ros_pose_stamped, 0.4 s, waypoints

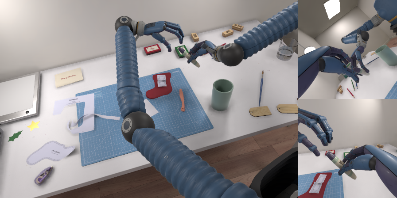R 778 -94 144, 58 45 -68, 69 -71 11, 22, tips 15 25 145, 24 61 142, 6 62 142, -10 60 138. L 830 -38 214, -43 -53 -73, 46 57 -68, 55, tips 15 -6 144, 23 -76 142, 6 -77 142, -10 -77 137. Camera 102 472 850, 60 -29 -74, -52 -85 -9
right_pose: {position: {x: 0.7783, y: -0.0942, z: 0.1437}, orientation: {x: -0.841, y: -0.365, z: -0.386, w: 0.101}}
right_gripper: {position: 0.0220}
right_thumb: {thumb_x: 0.0152, thumb_y: 0.0246, thumb_z: 0.1446}
right_index: {index_x: 0.0236, index_y: 0.0615, index_z: 0.1421}
right_middle: {middle_x: 0.0060, middle_y: 0.0617, middle_z: 0.1423}
right_ring: {ring_x: -0.0102, ring_y: 0.0603, ring_z: 0.1378}
left_pose: {position: {x: 0.8298, y: -0.0380, z: 0.2143}, orientation: {x: -0.309, y: -0.877, z: 0.347, w: 0.122}}
left_gripper: {position: 0.0552}
left_thumb: {thumb_x: 0.0149, thumb_y: -0.0061, thumb_z: 0.1437}
left_index: {index_x: 0.0230, index_y: -0.0760, index_z: 0.1420}
left_middle: {middle_x: 0.0059, middle_y: -0.0766, middle_z: 0.1419}
left_ring: {ring_x: -0.0104, ring_y: -0.0771, ring_z: 0.1375}

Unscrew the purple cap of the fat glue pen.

right_gripper: {position: 0.0073}
right_thumb: {thumb_x: 0.0172, thumb_y: 0.0557, thumb_z: 0.1415}
right_index: {index_x: 0.0210, index_y: 0.0434, index_z: 0.1352}
right_middle: {middle_x: 0.0058, middle_y: 0.0527, middle_z: 0.1389}
right_ring: {ring_x: -0.0107, ring_y: 0.0552, ring_z: 0.1359}
left_pose: {position: {x: 0.8151, y: -0.0559, z: 0.1910}, orientation: {x: -0.318, y: -0.881, z: 0.327, w: 0.127}}
left_gripper: {position: 0.0403}
left_thumb: {thumb_x: 0.0149, thumb_y: -0.0143, thumb_z: 0.1437}
left_index: {index_x: 0.0229, index_y: -0.0679, index_z: 0.1420}
left_middle: {middle_x: 0.0059, middle_y: -0.0685, middle_z: 0.1419}
left_ring: {ring_x: -0.0104, ring_y: -0.0688, ring_z: 0.1375}
